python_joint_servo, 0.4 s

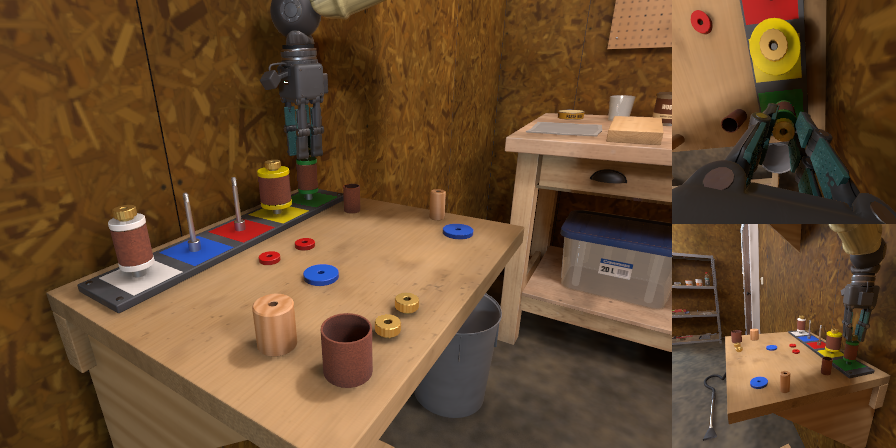R joints 128 47 29 70 -54 -72 -39, 850 -586 997, 1 0 -100, 67 -74 0, 25. Torso joints 603. Base. Camera 631 209 1165, 19 -91 -37, -98 -19 -4
arm.servo_j([2.227, 0.813, 0.513, 1.215, -0.944, -1.263, -0.674])
arm.gripper.move(0.025)
torso.move(0.603)
base.move(0.000, 0.000, 0.000)

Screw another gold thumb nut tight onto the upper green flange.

arm.servo_j([2.273, 0.745, 0.366, 1.214, -0.818, -1.199, 0.168])
arm.gripper.move(0.017)
